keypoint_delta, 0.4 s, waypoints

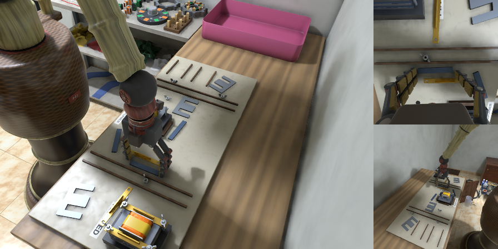R -89 662 477, 0 100 0, -92 0 40, 105. Base. Camera 692, 3 72 69, 100 -4 0

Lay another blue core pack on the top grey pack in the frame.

R500500500479500509521500491 B500500500
